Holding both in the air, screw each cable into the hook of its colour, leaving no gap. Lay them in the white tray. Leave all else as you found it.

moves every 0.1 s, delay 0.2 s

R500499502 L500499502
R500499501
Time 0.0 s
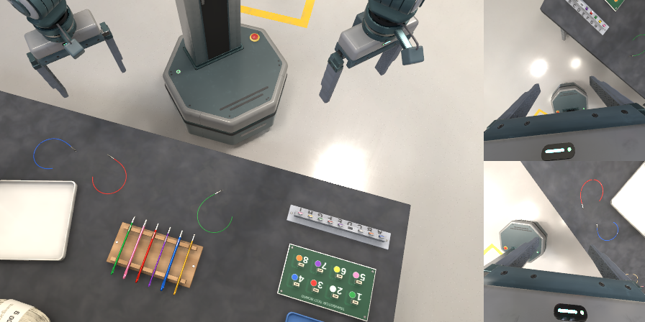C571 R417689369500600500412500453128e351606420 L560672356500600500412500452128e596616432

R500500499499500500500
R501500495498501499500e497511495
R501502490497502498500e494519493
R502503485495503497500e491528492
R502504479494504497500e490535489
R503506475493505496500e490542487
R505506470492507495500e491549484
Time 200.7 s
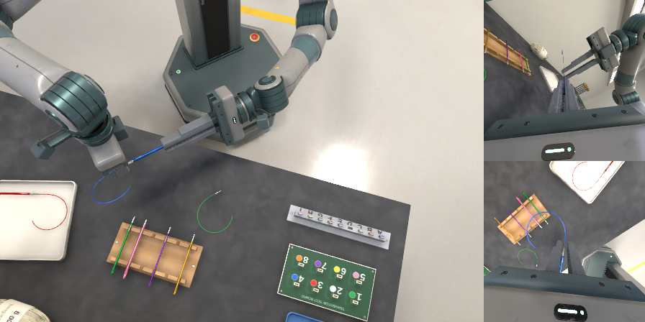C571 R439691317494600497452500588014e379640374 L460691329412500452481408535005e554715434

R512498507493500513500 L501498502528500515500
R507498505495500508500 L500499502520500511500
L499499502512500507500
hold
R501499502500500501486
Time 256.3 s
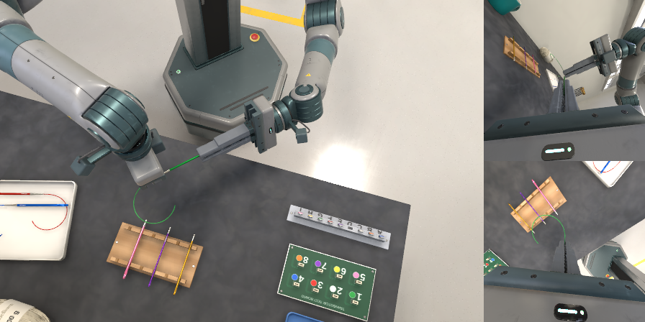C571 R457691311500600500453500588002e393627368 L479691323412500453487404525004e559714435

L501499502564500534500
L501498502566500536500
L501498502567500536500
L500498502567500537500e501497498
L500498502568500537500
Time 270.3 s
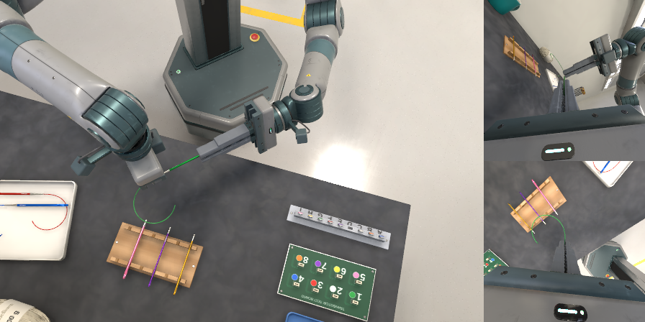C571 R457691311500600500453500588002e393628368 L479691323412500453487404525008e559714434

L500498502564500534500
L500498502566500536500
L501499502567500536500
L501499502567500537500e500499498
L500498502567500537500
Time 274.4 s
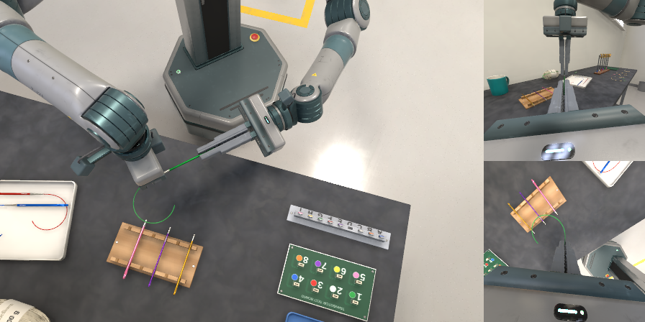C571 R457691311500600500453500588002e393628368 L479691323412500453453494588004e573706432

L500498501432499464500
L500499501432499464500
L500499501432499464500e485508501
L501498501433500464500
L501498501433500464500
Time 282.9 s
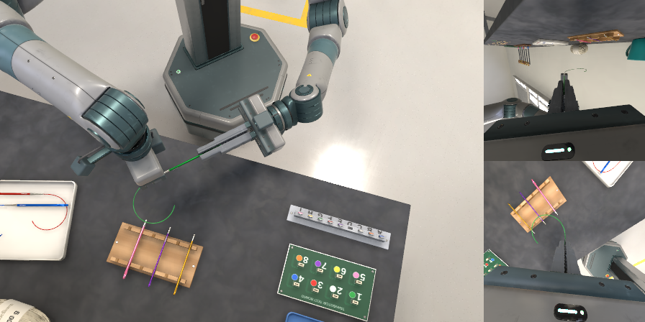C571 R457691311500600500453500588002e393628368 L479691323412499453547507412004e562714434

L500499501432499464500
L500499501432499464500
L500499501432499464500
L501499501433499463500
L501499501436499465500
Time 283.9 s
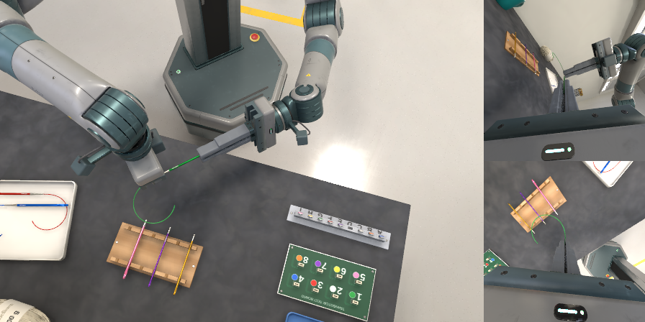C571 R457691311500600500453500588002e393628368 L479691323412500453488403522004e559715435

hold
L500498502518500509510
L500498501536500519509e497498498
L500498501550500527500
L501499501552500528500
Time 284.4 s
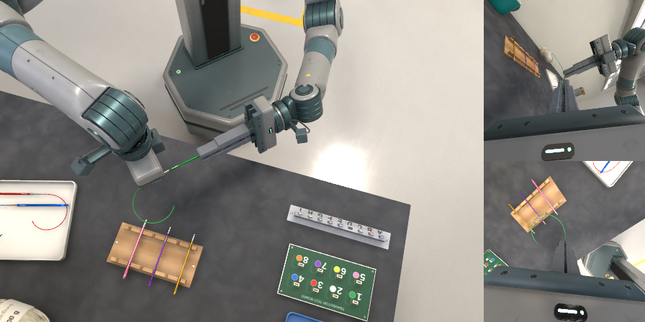C571 R457691311500600500453500588002e393628368 L479691323412500453488403523011e559715435

L501499502539500521500
L501499502523500513500
hold
L500498502504500502487
hold
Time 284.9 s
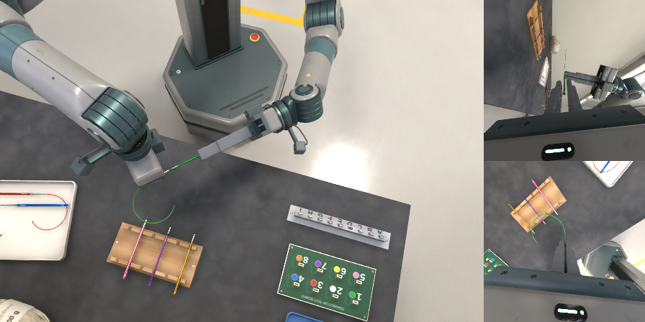C571 R457691311500600500453500588002e393628368 L479691323412500453518408466013e559715435

L500498502500500500500
hold
L500499502497500499500
L500498502488500494500
L500498501480500489500
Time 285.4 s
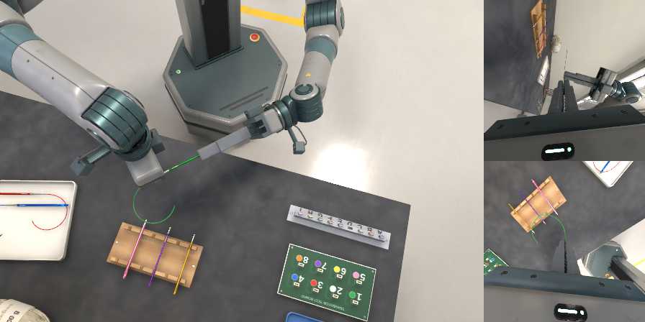C571 R457691311500600500453500588002e393628368 L479691323412500452520409463004e560715435

L501498501481500490500
L501498501487500493500
L501499502494500497500
hold
L500499502
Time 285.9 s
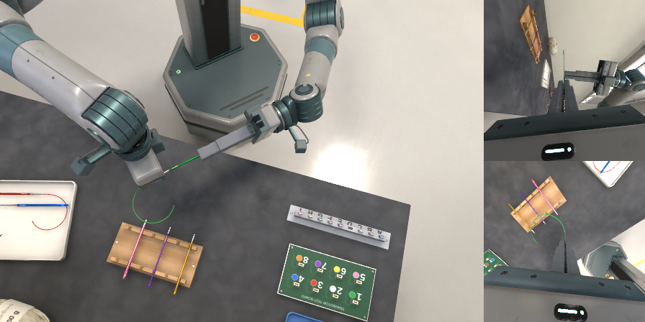C571 R457691311500600500453500588002e393628368 L479691323412500453510402481004e559715435

hold
L500499501498500499500
L500498501488500494500
L501498502477500487500
L501498502467500482500
L500499502465500481500
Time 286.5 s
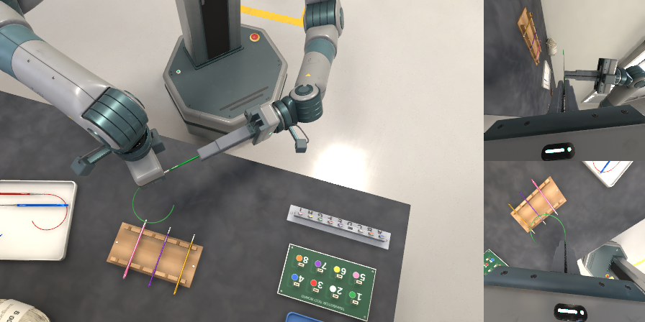C571 R457691311500600500453500588002e393628368 L479691323412500453508401486004e559715435

L500499502473500486500
hold
hold
hold
hold
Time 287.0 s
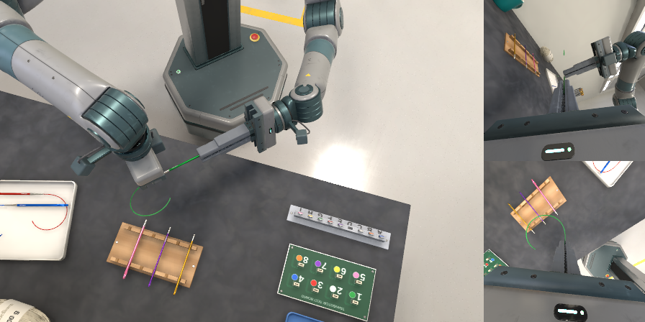C571 R457691311500600500453500588002e393628368 L479691323412500452488403523004e559715435

hold
R501499502500500501512
R503499502499500502500
R507499504496500507500 L501498501501500501500
R511498507493500511500 L501498501504500502500
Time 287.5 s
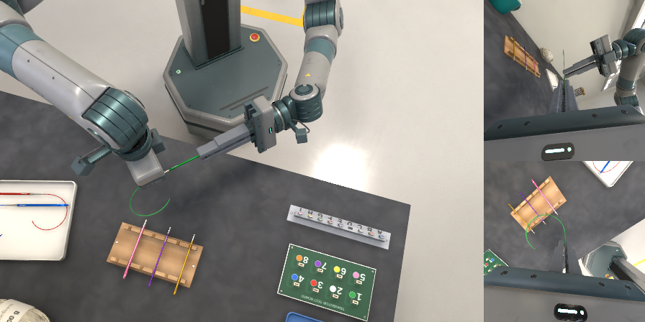C571 R457691311499600500453500588014e393628368 L479691323412500453487404525004e559715435

R514498509491500516500 L501498501513500507500
R515498510490500518500 L501499502521500511500e497499499
R514499509491500517500 L501499502522500512500
R512499507493500514500 L500499502519500510500
R507498505495500509500 L500499502512500506500
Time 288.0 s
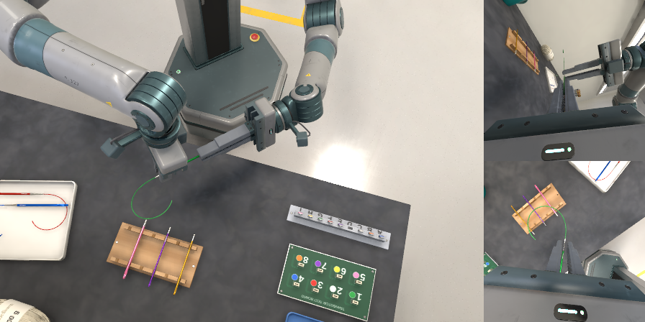C571 R461691314482598490453500588014e400624366 L479691323412500453494401511004e559715435

hold
hold
R501498502500500500486 L500498502
hold
hold
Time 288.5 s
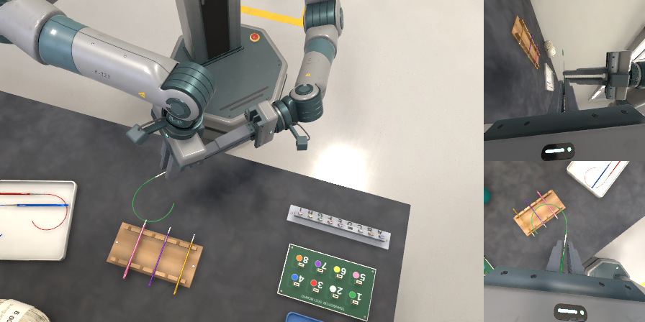C571 R463691315473595485453500588014e406622365 L479691323412500453501400497004e559715435

hold
L500499501500500501524
hold
hold
hold
hold
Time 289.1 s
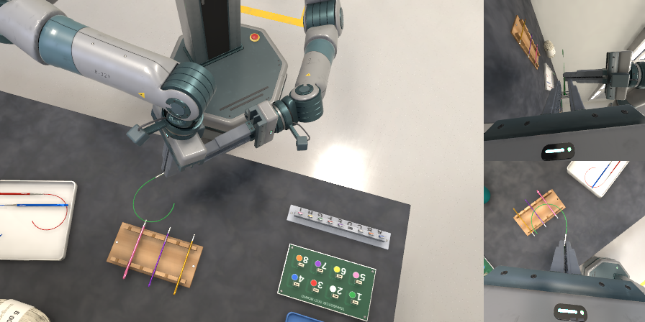C571 R463691315473595485453500588004e406622364 L479691323412500453502400497028e559715435

hold
R498499500e501498500 L505498505
R494499499 L511498508500500500503
R487499495 L522498513
R479500493 L531498519499500500510
R467502490500502500500 L541496526
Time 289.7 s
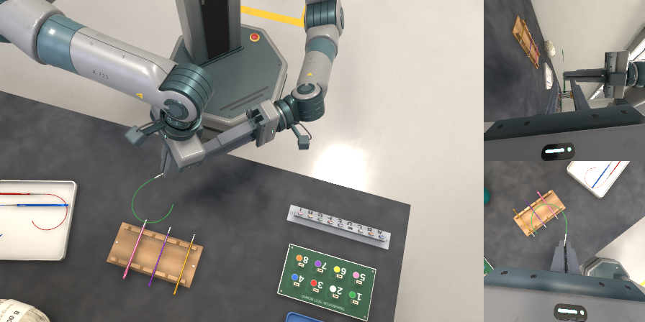C571 R462691314473595486453500588004e406621365 L481691324412500453502400497031e560715435

R456505489500504500500 L548494534500500500509
R444508489499507500500e467512511 L552490541
R435512489499509500500e462514514 L552487546
R429514490499511500500e460515516 L548485545
R426515491499512500500e461516517 L541486541
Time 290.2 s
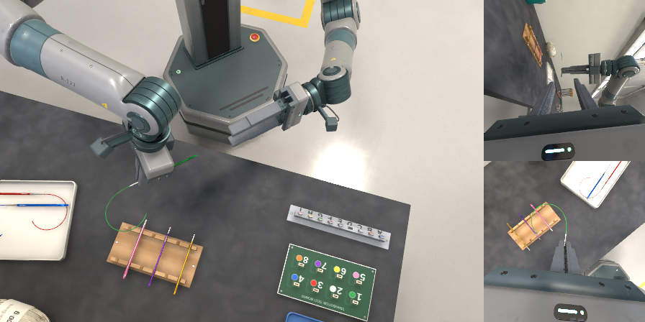C571 R447694310473595487457500590004e397624367 L498689335412500452502400496050e573720444

R424516491499512500500e463517517 L530488531
R423516492499512500500e465517518 L520492522
R423516491499512500500
R423516492499512500500 L505497507
R424516492499513501500
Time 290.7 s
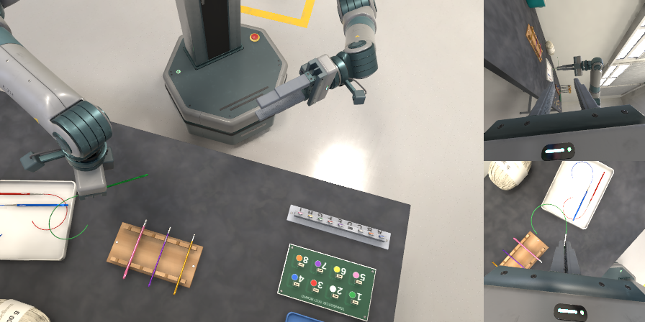C571 R418700306472595491472501596004e381630374 L511685348412500452502400496050e587724454

R424516492499513501500
R424516492499512501500e483511512
R424516492499512501500
R430517493499511501500
R439518494499510501500
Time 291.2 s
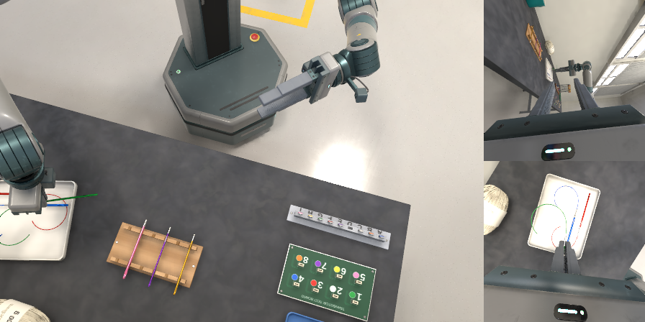C571 R388707302470595495489501599004e370637381 L512685349412500452502400497050e588724455

R454518495499507501500
R467518497499505501500
R481515499
R491511500
R497506501
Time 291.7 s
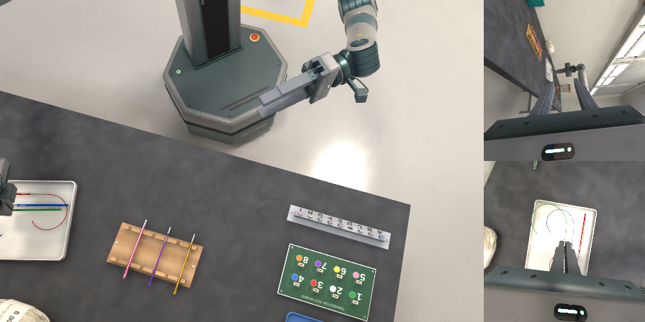C571 R367715299470595498500502600004e367641383 L512685349412500452502400496050e588724455

hold
hold
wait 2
R501500501
R501503501
R501507502
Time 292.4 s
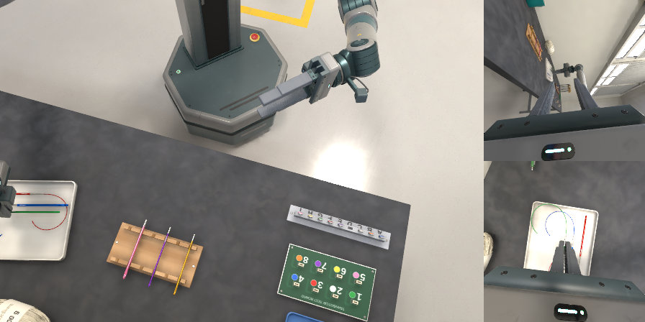C571 R365718299469595498501502600004e367642383 L512685349412500452502400497050e588724455

R501510502
R501513502
R501513502
R501511502
R501507501499500500510
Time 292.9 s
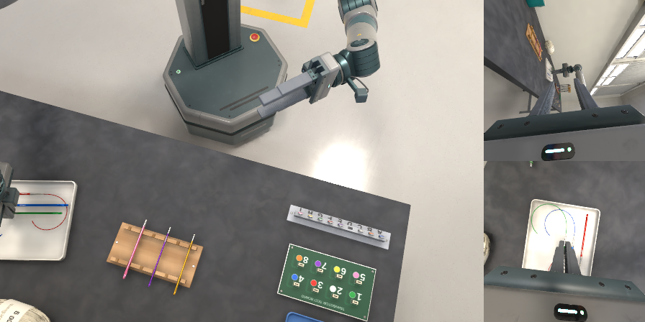C571 R366721299469595498501502600004e367643383 L512685349412500452502400497050e588724455

R501504502
hold
hold
hold
hold
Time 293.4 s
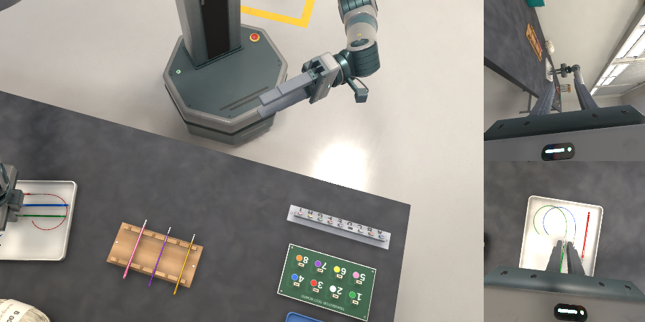C571 R366725299469595498501503600014e367644383 L512685349412500452502400497050e588724455

R500498501
R501494501
R502489502
R504479506
R506470511500500500525e495489506
R508459519
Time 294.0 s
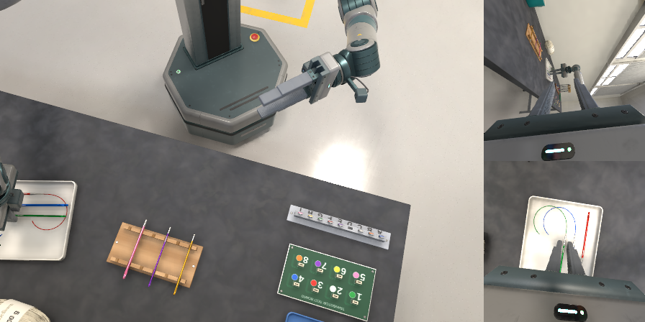C571 R366724299469595497501503600014e367644383 L512685349412500452502400497050e588724455

R510452527500500500536
R512447534
R513447536
R512452532
R509460526501501500500
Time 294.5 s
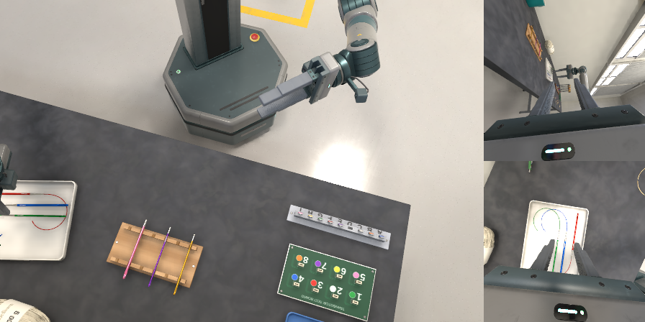C571 R369709306469595497500504600050e361641389 L512685349412500452502400497050e588724455

R506473517
hold
hold
R501497503
hold
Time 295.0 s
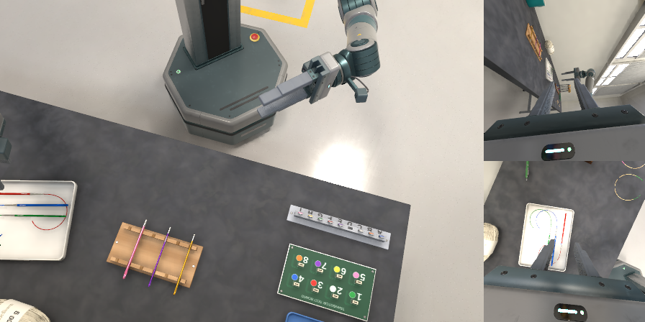C571 R372695315469595497501503600050e357641394 L512685349412500452502400497050e588724455

hold
hold
hold
R501499501
hold
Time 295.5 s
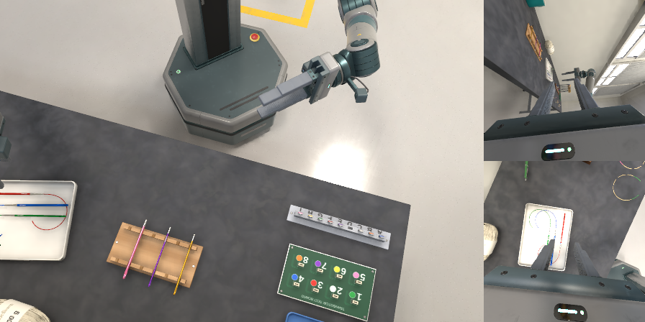C571 R372695315469595498501503600050e357641394 L512685349412500452502400497050e588724455

hold
hold
R501498502
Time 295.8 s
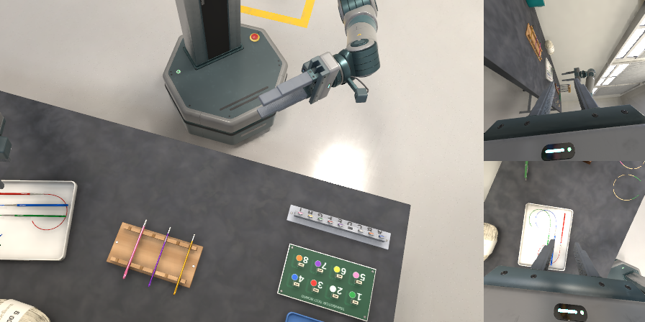C571 R373695315469595498501503600050e357640393 L512685349412500452502400497050e588724455

done
